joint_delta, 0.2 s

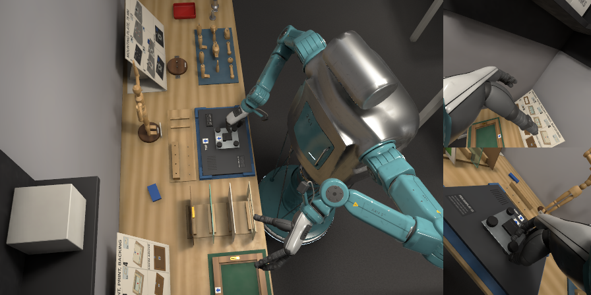R joints -23 47 -22 125 -3 -55 57, 288 -288 53, -3 1 -100, 100 -9 -3, 14, tips 8 26 124, 24 67 126, 7 44 70. L joints -16 120 45 125 65 -72 156, 510 309 609, 79 -37 -49, -37 -92 11, 96, tips 15 12 123, 21 -106 124, 4 -106 125. Torso joints 392. Base. Camera 705 472 1591, -19 -40 -90, -92 38 3

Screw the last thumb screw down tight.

R500499499501499498500489t492508500i507492499m500500500 L501497499500499500498500 B500500500
